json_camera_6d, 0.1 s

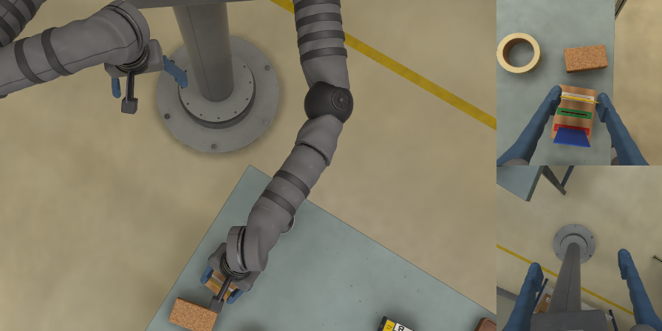R -204 -169 1018, 0 16 99, -99 16 -2, 124. L -64 276 1125, -26 49 83, -80 -59 10, 59. Camera 1277, 0 -16 -99
{"right": {"position": [-0.204, -0.169, 1.018], "rotation": [0.160, 0.975, -0.156, -0.987, 0.159, -0.022], "gripper": 0.124}, "left": {"position": [-0.064, 0.276, 1.125], "rotation": [-0.542, 0.642, -0.543, -0.800, -0.592, 0.099], "gripper": 0.059}}

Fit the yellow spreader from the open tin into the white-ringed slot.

{"right": {"position": [-0.204, -0.169, 1.018], "rotation": [0.160, 0.975, -0.156, -0.987, 0.159, -0.022], "gripper": 0.124}, "left": {"position": [-0.064, 0.277, 1.132], "rotation": [-0.541, 0.642, -0.543, -0.800, -0.591, 0.099], "gripper": 0.049}}
